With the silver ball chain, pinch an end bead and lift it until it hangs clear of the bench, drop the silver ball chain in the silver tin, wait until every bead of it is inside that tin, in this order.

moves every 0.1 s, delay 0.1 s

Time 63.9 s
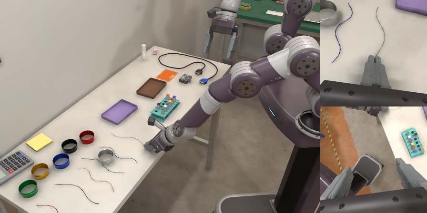C537 R556637520480590461426512566094e623547527 L485712472441572538554500584002e563616444

hold
hold
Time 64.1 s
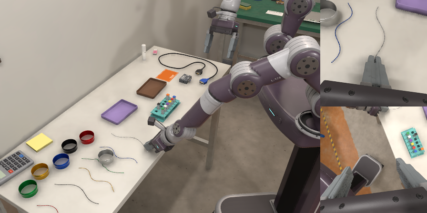C537 R556637520480590461426512566094e623547527 L485712472441572538554500584002e563616444

hold
hold
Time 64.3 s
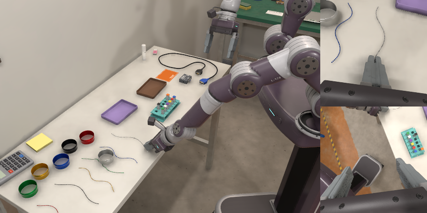C537 R556637520480590461426512566094e623547527 L485712472441572538554500584002e563616444

hold
hold
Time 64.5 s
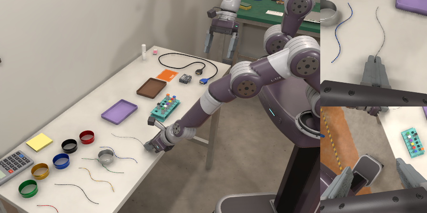C537 R556637520480590461426512566094e623547527 L485712472441572538554500584002e563616444

hold
hold
